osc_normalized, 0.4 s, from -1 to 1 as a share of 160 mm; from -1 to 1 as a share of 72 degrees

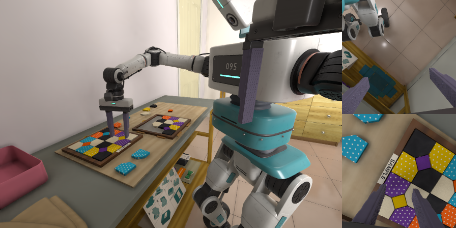R 523 -251 865, 6 -3 -100, 88 -48 6, 56. L 322 300 1081, 0 0 -100, 0 100 0, 128. Base. Camera 534 411 1180, -35 -87 -34, -92 38 -4

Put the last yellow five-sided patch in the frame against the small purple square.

[-0.264, -0.517, 0.058, 0.018, 0.029, -0.053, 0.28, 0.000, 0.000, 0.000, 0.000, 0.000, 0.000, -1.00, 0.000, 0.000, 0.000]
